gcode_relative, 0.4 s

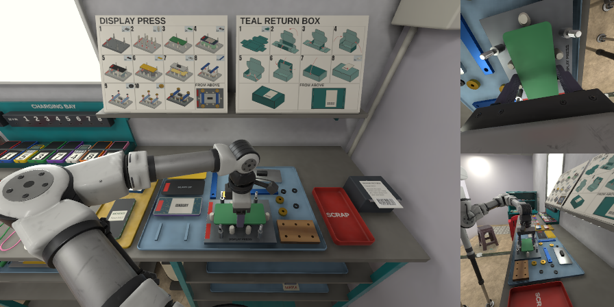R 602 -29 59, 0 0 -100, -100 -1 0, 73. Base. Head 0 38. Camera 256 0 562, 79 0 -62, 0 -100 0

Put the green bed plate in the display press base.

G91 G1 X-0.2 Y0.0 Z-9.3 A0.0 B0.0 C0.0 S65.4
